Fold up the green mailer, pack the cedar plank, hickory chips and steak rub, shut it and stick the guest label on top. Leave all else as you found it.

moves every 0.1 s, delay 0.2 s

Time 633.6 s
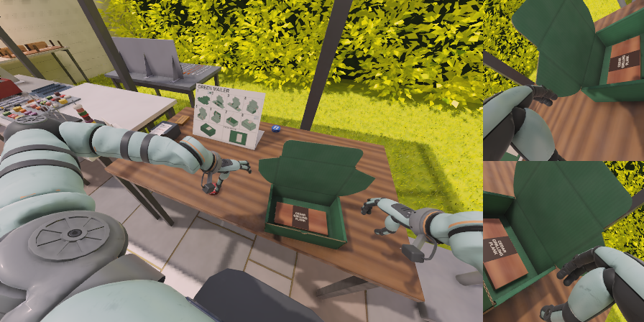C546 R585611296500600505493495600039t513514604i518565606m504565605e619594209 L490610332504600503417505444080t512523595i518398596m504397597e397549315 E526542

B500507496
B499515491
L497499500500500499500 B498524487
B498532483
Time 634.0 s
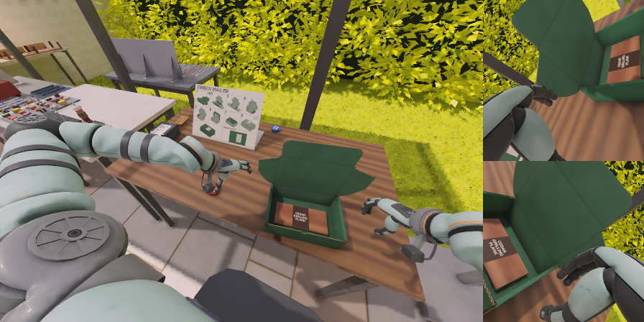C546 R584611296500600506493494600039t513514604i518565606m504565605e619594209 L490610332503600503417504444080t512523595i518398596m504397597e397549315 E526542

B498540479
B498547475
B498552472
B498557469
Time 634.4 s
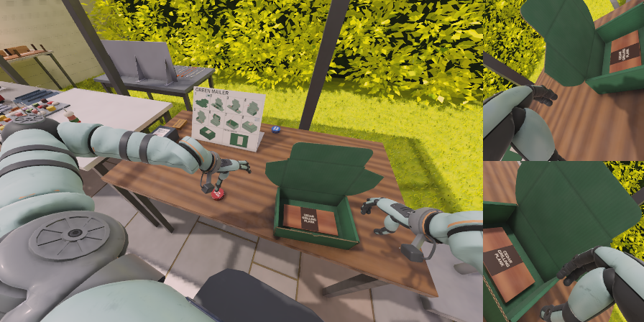C546 R584611296500600506493494600039t513514604i518565606m504565605e621594210 L490610332504600503417505444080t512523595i518398596m504397597e398548313 E526542

B498562466
B498565464
B498568463
B498570462
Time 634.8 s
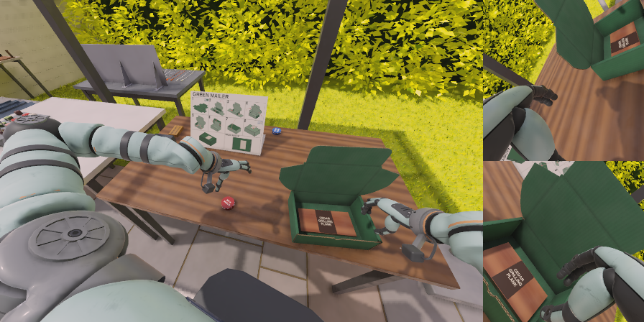C546 R585611296500600506493494600039t513514604i518565606m504565605e622594210 L490610332504600503417505444080t512523595i518398596m504397597e399549312 E526542

B498570462
B498569463
B498568463
B498566464
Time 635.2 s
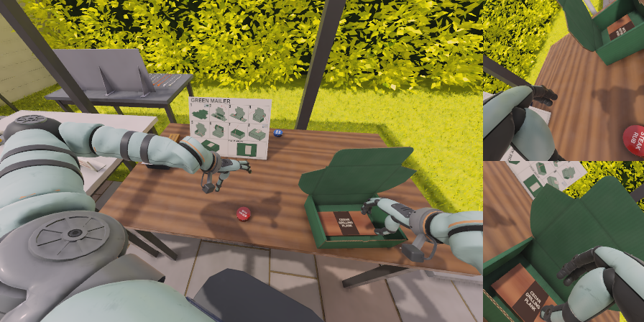C546 R585610296500600505493495600039t513514604i518565606m504565605e623594209 L491610332504600503417505444080t512523595i518398596m504397597e400549312 E526542

B498562466
B498558469
B498552472
B498546475
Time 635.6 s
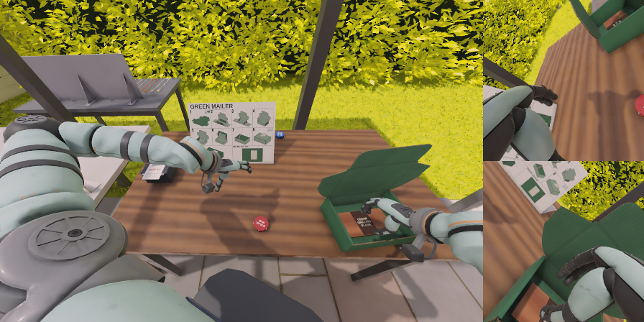C546 R585610296500600505493495600039t513514604i518565606m504565605e623594209 L491610332504600503417505444080t512523595i518398596m504397597e400549312 E526542

B498540478
B499533482
B499525486
B499516491
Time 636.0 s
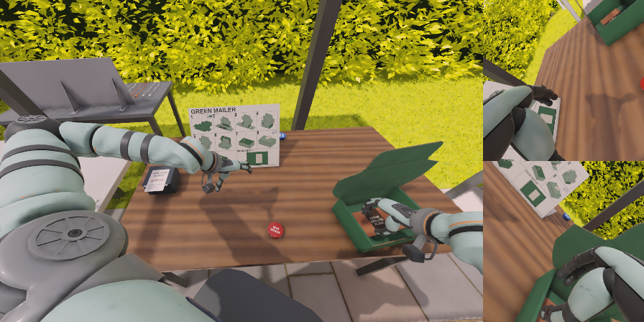C546 R585610296500600505493495600039t513514604i518565606m504565605e622594208 L491610332504600503417505444080t512523595i518398596m504397597e399549313 E526542

B500508496
hold
hold
hold
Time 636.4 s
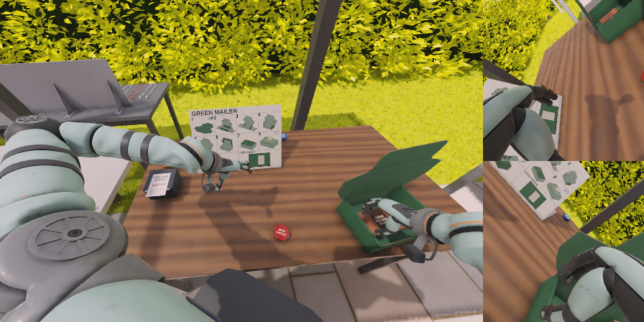C546 R586610295500600505493495600039t513514604i518565606m504565605e620594208 L491610332505600503417505444080t512523595i518398596m504397597e399549314 E526542

hold
hold
hold
hold
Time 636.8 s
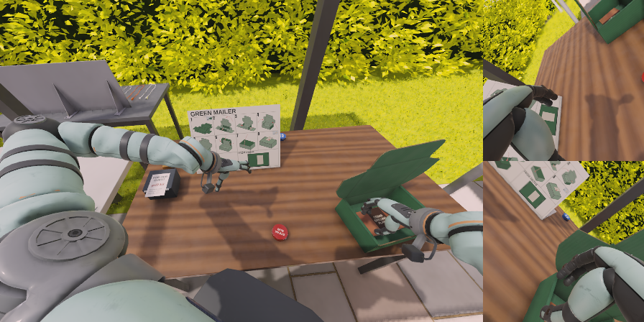C546 R585611296500600506493494600039t513514604i518565606m504565605e619594209 L490610332504600503417505444080t512523595i518398596m504397597e397549315 E526542

hold
L481500513500493500500
L462502527500486500500
L454502532500484500500
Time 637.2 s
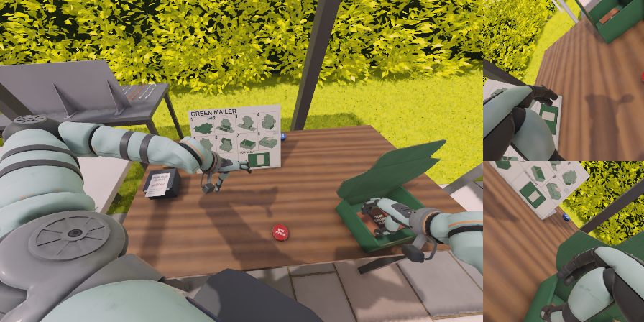C546 R585611296500600505493495600039t513514604i518565606m504565605e619594209 L489610333504600503418505443080t512523595i518398596m504397597e397549315 E526542

L454502532501484500500
L455503532501484500500
L455503533500484501500
L456502533500484501500
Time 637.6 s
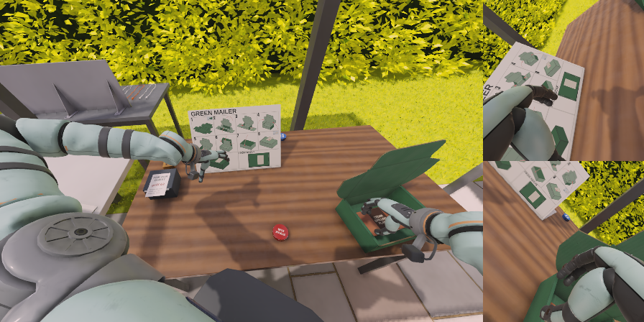C546 R585610296500600505493495600039t513514604i518565606m504565605e619594209 L470612347504600504434506425080t512523595i518398596m504397597e390541305 E526542

L456502532501484500500
L455502532501484500500
L455502532501484501500
L456502532500483501500
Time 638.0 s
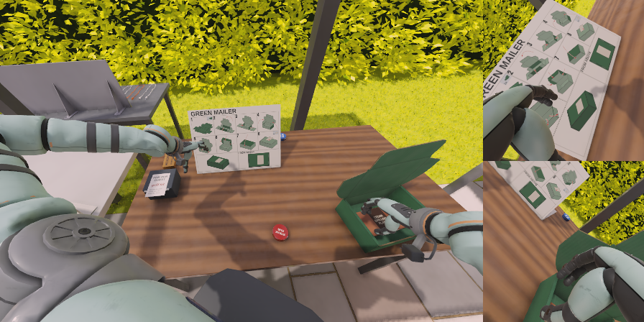C546 R585611296500600505493495600039t513514604i518565606m504565605e619594209 L450614362503600505454505411080t512523595i518398596m504397597e387536300 E526542

L456502532500483500500
L456502532501484500500
L456502532501484501500
L457502532500484501500
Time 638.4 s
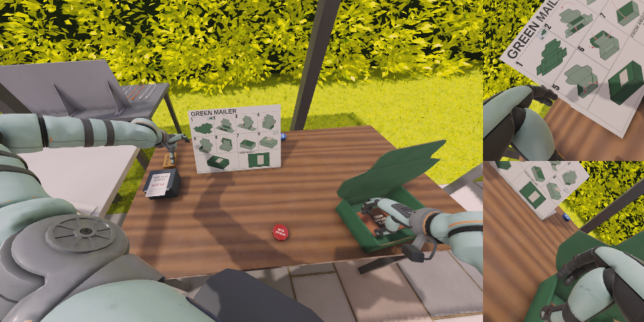C546 R585611296500600505493495600039t513514604i518565606m504565605e619594209 L431615377502600505477505403080t512523595i518398596m504397597e387536299 E526542

L457503532501484501500
L458504531501484501500
L461506529500485501500e510516516
L470513523501489500500
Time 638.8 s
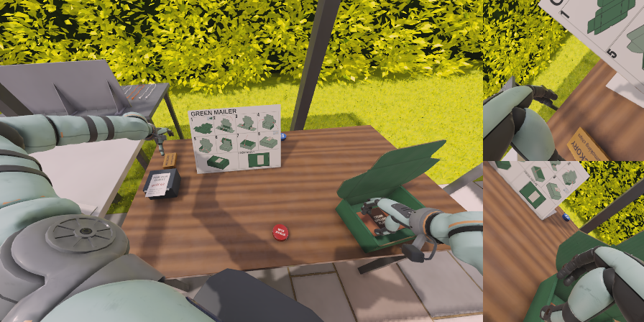C546 R585610296500600505493495600039t513514604i518565606m504565605e619594209 L411617391500600505501505400080t512523595i518398596m504397597e388541303 E526542

L481521515501493500500
L491530507500496501500
L498534502
L501522499
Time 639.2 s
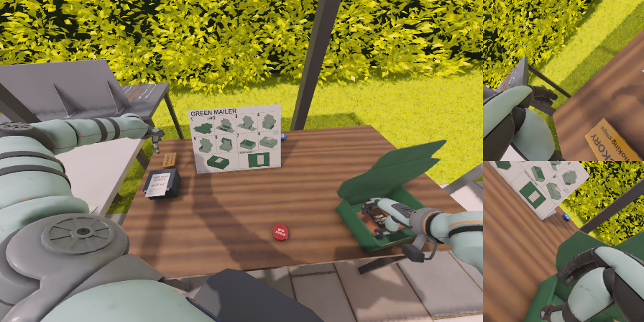C546 R585610296500600505493495600039t513514604i518565606m504565605e619594209 L399625400500600505516505401080t512523595i518398596m504397597e391549308 E526542

hold
L501499498
hold
hold
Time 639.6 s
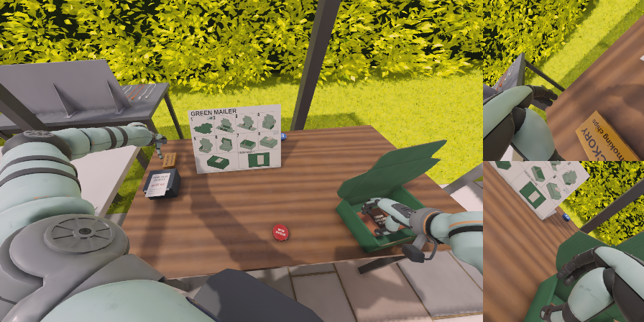C546 R585610296500600505493495600039t513514604i518565606m504565605e619593208 L399633401499600505517505402080t512523595i518398596m504397597e394555311 E526542

hold
L501498500
L502497500
hold
hold
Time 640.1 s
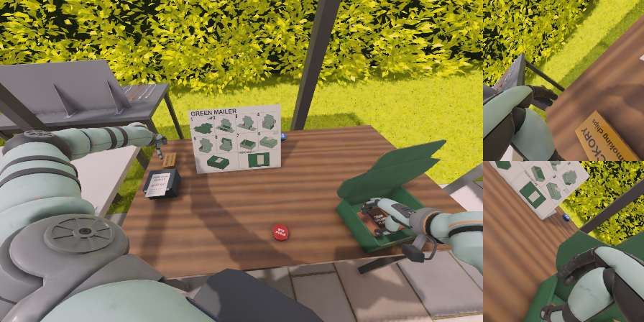C546 R585610296500600505493495600039t513514604i518565606m504565605e619594209 L399633401499600505517505402080t512523595i518398596m504397597e394555311 E526542

hold
L501515498
L501532497
L502535497
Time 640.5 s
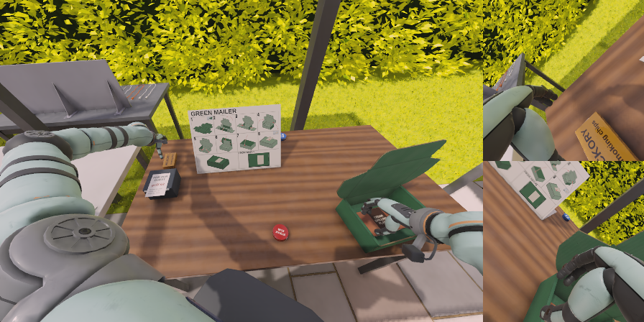C546 R585610296500600505493495600039t513514604i518565606m504565605e619594209 L399633401499600505517506402080t512523595i518398596m504397597e394555311 E526542

L502530497501501500500
L501524498
L501518498
L501509499
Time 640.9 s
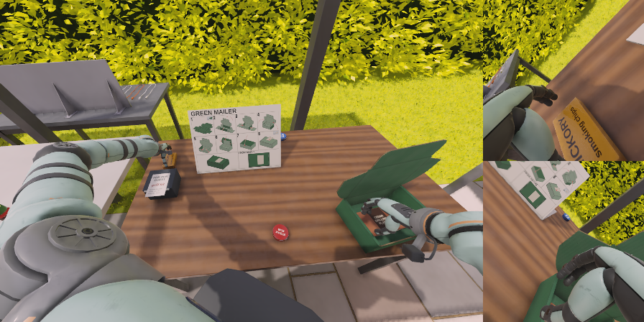C546 R585610296500600505493495600039t513514604i518565606m504565605e619594208 L400649400499600506516506401080t512523595i518398596m504397597e397564313 E526542

hold
L500498499
Lt500498502i500503502m500503502
Lt500495504i500505504m500505504
Lt500495503m500505503
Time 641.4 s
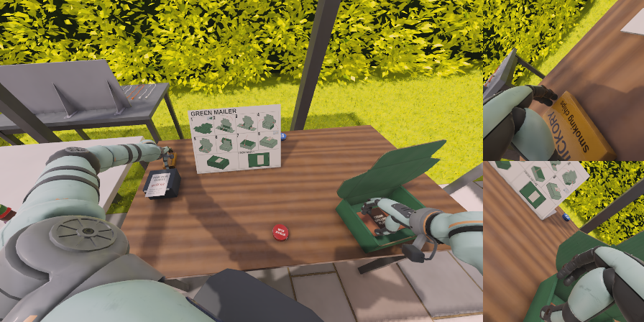C546 R585610296500600505493495600039t513514604i518565606m504565605e619594209 L400653400499600506516506401080t512523595i518398596m504397597e399569314 E526542

Li500506504m500506504
Li500508504m500506503
Lt500498501i500503501m500505503
Lt500503499m500506503
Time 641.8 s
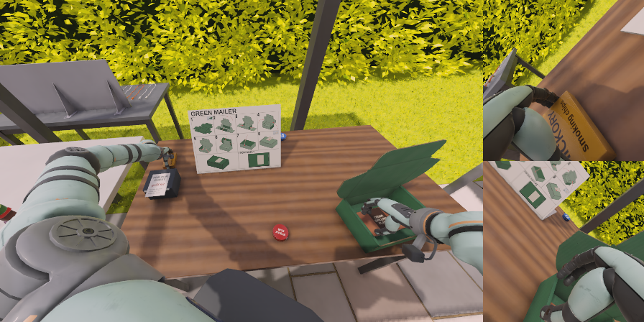C546 R585610296500600505493495600039t513514604i518565606m504565605e619594209 L400653400499600506516506401080t512519599i518403600m504403602e399569314 E526542

Lt500503498m500505502
Lt500498501i500503502m500501500
Lt500491503i500505502
Lt500488504i500507502m500501499
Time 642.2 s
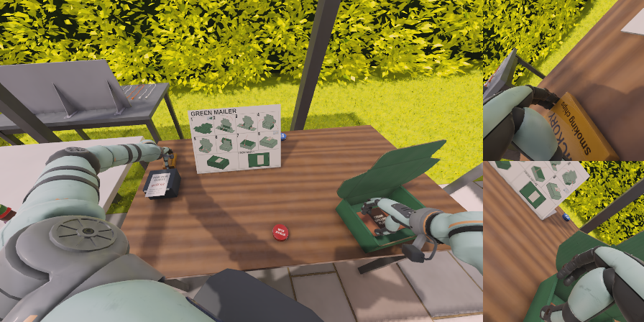C546 R585610296500600505493495600039t513514604i518565606m504565605e619593209 L400653400499600506516506401080t513521597i518405601m504408605e399569314 E526542

Lt500492503
Li500508503m500505501
hold
hold
hold
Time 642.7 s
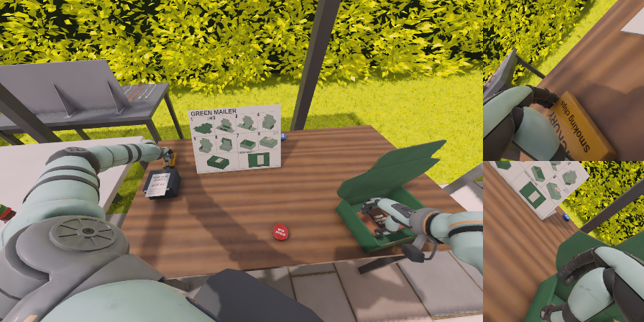C546 R585610296500600505493495600039t513514604i518565606m504565605e619594209 L400653400499600506516506401080t513515600i518406601m504407603e399569314 E526542

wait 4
L500490499
L501480498
L501471498t499496501i499509503
L500464498
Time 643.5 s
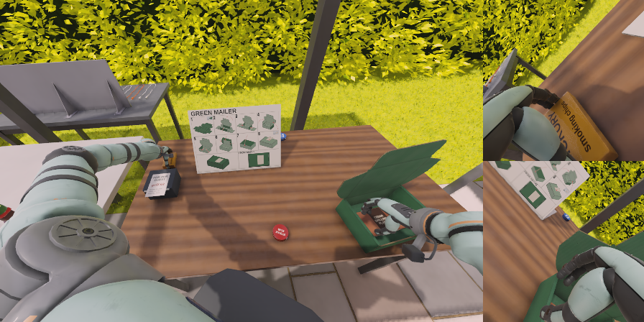C546 R585610296500600505493495600039t513514604i518565606m504565605e619593208 L400650400499600506516506401080t513515601i518406602m504407604e398568313 E526542

L500456498
L501450498
L505450496500501500500
L511456492499503500500
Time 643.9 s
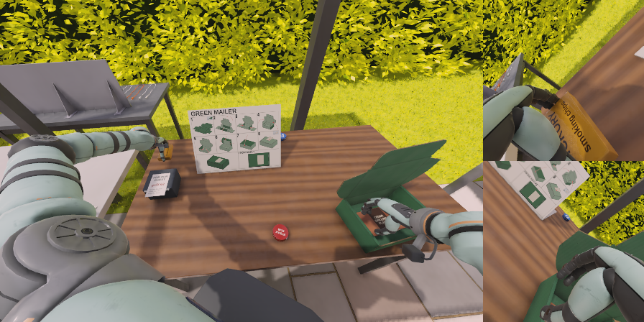C546 R585610296500600505493495600039t513514604i518565606m504565605e619593208 L400634400499600506516506401080t513515601i518406602m504407604e394557311 E526542

L522468485499507499500t498497501
L532480479500511499500
L539488474500513500500
L544493471500514500500
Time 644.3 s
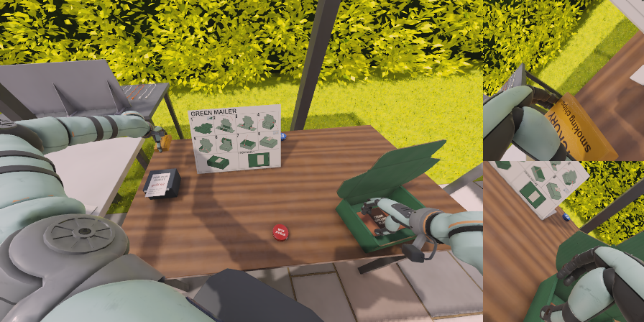C546 R585610296500600505493495600039t513514604i518565606m504565605e619594209 L407618396500600506508506401080t513516600i518406602m504408604e390545306 E526542

L546496469499515500500
L546496469499515499500
L546496470499516499500
L546496470500516499500
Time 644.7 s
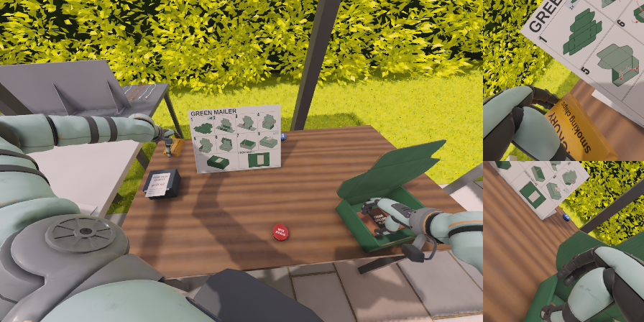C546 R585610296500600505493495600039t513514604i518565606m504565605e619594209 L425616384500600506487506401080t512516600i518407602m504408604e388540302 E526542

L546496470500515499500
L546496470499515500500
L546496470499515500500e505502508
L546495470499515499500
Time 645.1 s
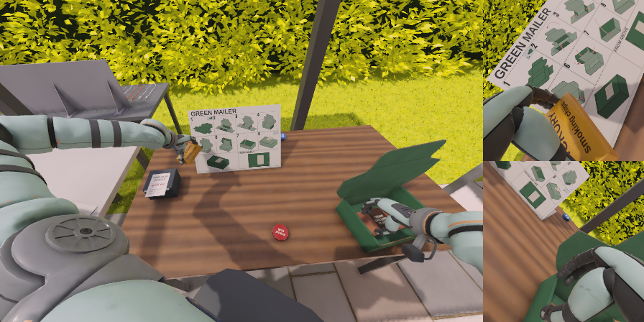C546 R585610296500600505493495600039t513514604i518565606m504565605e619594209 L445614371502600506465506406080t512516600i518407602m504408604e387538301 E526542

L546495470500516499500
L546496470500516500500
L545495470499515500500
L544495470499515499500
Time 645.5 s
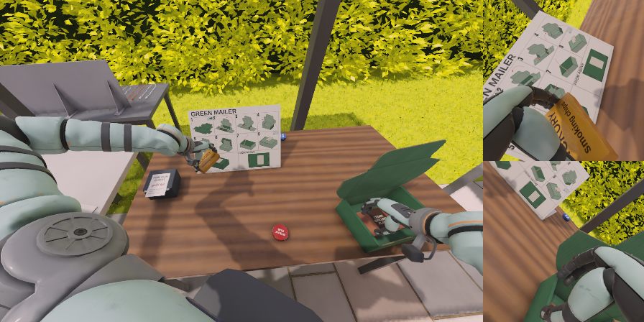C546 R585611296500600505493495600039t513514604i518565606m504565605e619594209 L465613358503600505444506417080t512516600i518407602m504408604e389540305 E526542

L544495471500515499500
L545495471500515500500
L545495470500515500500
L542495472500514499500
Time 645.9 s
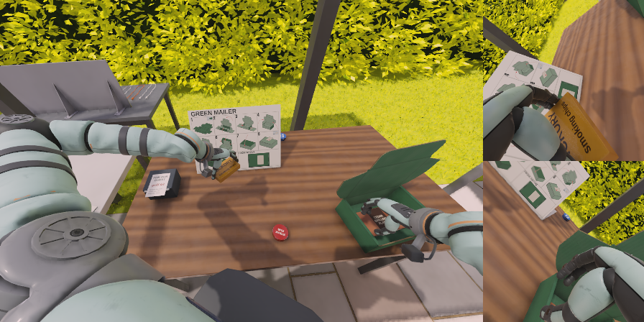C546 R585611296500600505493495600039t513514604i518565606m504565605e619594209 L484611346504600504427505432080t512516600i518407602m504408604e395547312 E526542

L526496483500508499500
L508498493
hold
hold
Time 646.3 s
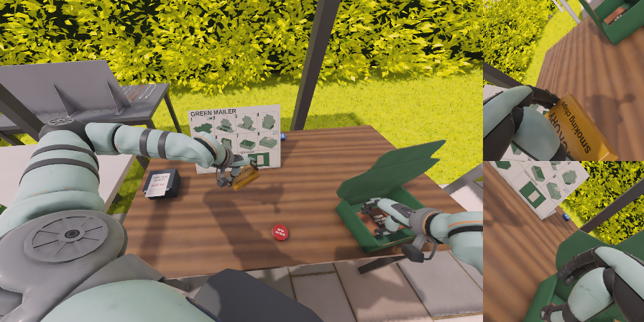C546 R585611296500600505493495600039t513514604i518565606m504565605e619594209 L498610336504600504417505444080t512516600i518407602m504408604e404554320 E526542

hold
hold
Lt500497501m500505501
L499499500
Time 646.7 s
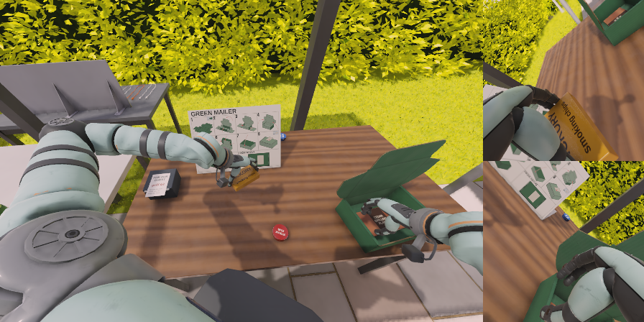C546 R585611296500600505493495600039t513514604i518565606m504565605e619594209 L498610336505600503417506444080t512516600i518407602m504408604e404554320 E526542

hold
hold
hold
B500498501
B500494504
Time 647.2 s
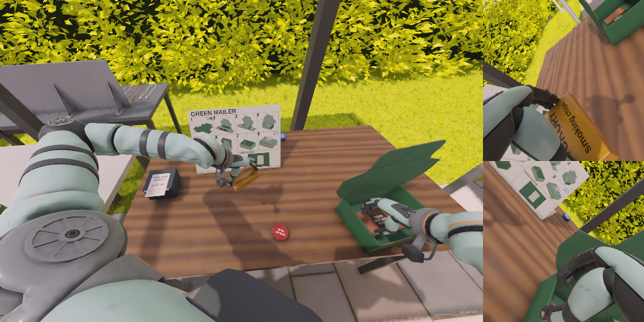C546 R585611296500600505493495600039t513514604i518565606m504565605e619594209 L498610337505600503417506444080t513516600i518407602m503408604e404554320 E526542

B500487508
B500479513
B501472517
B501466521
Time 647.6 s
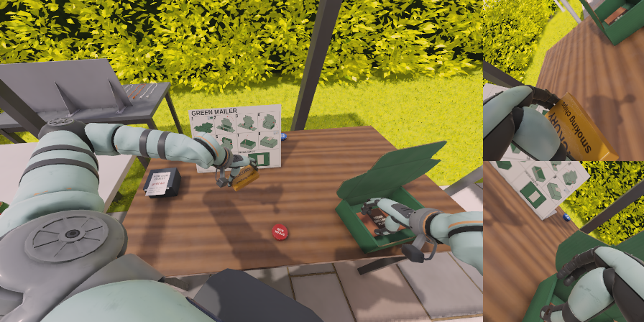C547 R585610295500600505493495600039t513514604i518565606m504565605e620594208 L499611336505600503417506444080t513516600i518407602m503408604e405554319 E526542

B501460524
B502454528
B502449532
B502445535
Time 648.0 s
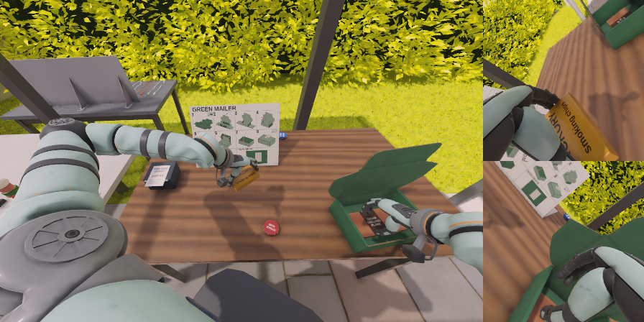C546 R585611295500600505493495600039t513514604i518565606m504565605e620594208 L499610337505600503417506444080t513516600i518407602m503408604e405554320 E526542

B502441537
B503436539
B503433541
B503431542
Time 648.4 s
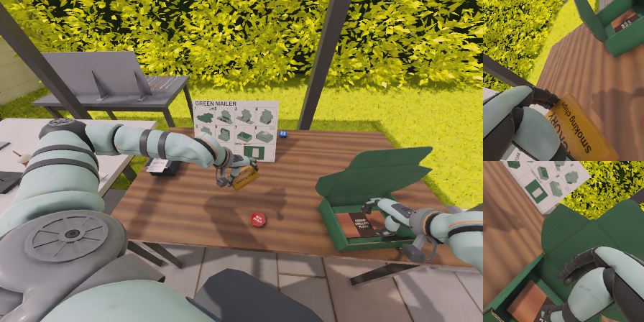C546 R585610296500600505493495600039t513514604i518565606m504565605e620594209 L499610337505600503417506444080t513516600i518407602m503408604e404554320 E526542

B503430543
B504429544
L500499499 B504428545
B503429544
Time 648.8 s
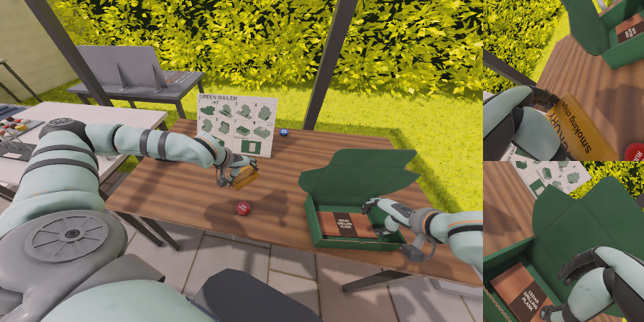C546 R585611296500600505493495600039t513514604i518565606m504565605e619594209 L498610337505600503417506444080t513516600i518407602m503408604e404554321 E526542

B503431543
B503432542
B503435540
B503438538
